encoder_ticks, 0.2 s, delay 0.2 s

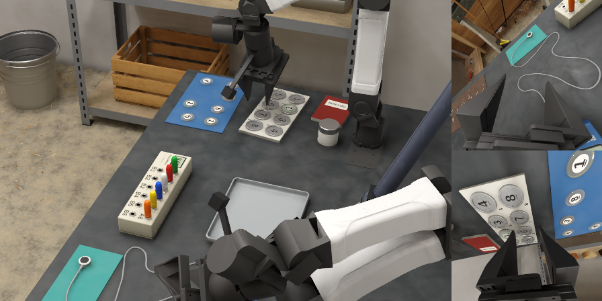R joints 1 2 118 64 109 99, 321 -310 872, -6 -33 -94, 99 -13 -1, 45. L joints -35 -65 164 34 60 106, 283 306 929, 81 -5 -59, -48 -63 -61, 75. Camera -44 1095 1816, 24 -76 -60, -95 -31 1
2062,2066,3387,2782,3292,3176,45,1654,1307,3918,2430,2731,3258,75

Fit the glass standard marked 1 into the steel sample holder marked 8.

2145,2212,3227,2780,3292,3159,45,1654,1307,3918,2430,2731,3258,75
